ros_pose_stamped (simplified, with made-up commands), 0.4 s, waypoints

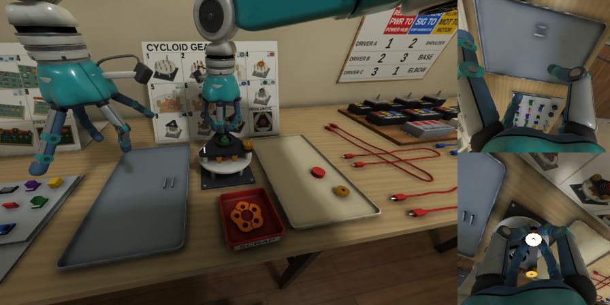R 512 -60 93, 1 0 -100, -23 -97 0, 19, tips 0 -17 123, 16 0 123, 0 16 123, -16 0 122. L 428 156 131, 0 1 -100, -57 -82 -1, 62, tips 0 37 123, 96 0 108, 0 -38 123, -95 0 110. Base. Head -10 38. Camera 162 -15 286, 77 -14 -62, -18 -98 0
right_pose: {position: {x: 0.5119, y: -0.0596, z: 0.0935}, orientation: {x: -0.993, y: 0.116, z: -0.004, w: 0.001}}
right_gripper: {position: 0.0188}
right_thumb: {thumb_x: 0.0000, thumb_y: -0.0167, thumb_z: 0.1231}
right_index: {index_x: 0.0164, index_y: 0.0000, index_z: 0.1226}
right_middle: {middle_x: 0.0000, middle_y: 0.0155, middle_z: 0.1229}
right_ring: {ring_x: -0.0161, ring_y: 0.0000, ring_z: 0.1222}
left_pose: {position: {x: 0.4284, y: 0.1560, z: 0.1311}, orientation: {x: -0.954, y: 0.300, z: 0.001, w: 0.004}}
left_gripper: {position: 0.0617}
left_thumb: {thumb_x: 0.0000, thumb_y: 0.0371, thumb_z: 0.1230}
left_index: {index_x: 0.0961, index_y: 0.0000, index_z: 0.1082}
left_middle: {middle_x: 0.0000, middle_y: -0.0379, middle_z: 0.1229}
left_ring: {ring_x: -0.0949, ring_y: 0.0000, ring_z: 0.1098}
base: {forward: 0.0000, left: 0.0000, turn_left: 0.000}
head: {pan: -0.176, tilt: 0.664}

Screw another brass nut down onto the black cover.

right_pose: {position: {x: 0.5111, y: -0.0589, z: 0.0948}, orientation: {x: -0.996, y: -0.085, z: -0.003, w: 0.001}}
right_gripper: {position: 0.0225}
right_thumb: {thumb_x: 0.0000, thumb_y: -0.0193, thumb_z: 0.1236}
right_index: {index_x: 0.0191, index_y: 0.0000, index_z: 0.1229}
right_middle: {middle_x: 0.0000, middle_y: 0.0178, middle_z: 0.1230}
right_ring: {ring_x: -0.0183, ring_y: 0.0000, ring_z: 0.1224}
left_pose: {position: {x: 0.4278, y: 0.1556, z: 0.1316}, orientation: {x: -0.953, y: 0.303, z: 0.001, w: 0.003}}
left_gripper: {position: 0.0616}
left_thumb: {thumb_x: 0.0000, thumb_y: 0.0373, thumb_z: 0.1230}
left_index: {index_x: 0.0962, index_y: 0.0000, index_z: 0.1081}
left_middle: {middle_x: 0.0000, middle_y: -0.0375, middle_z: 0.1229}
left_ring: {ring_x: -0.0967, ring_y: 0.0000, ring_z: 0.1080}
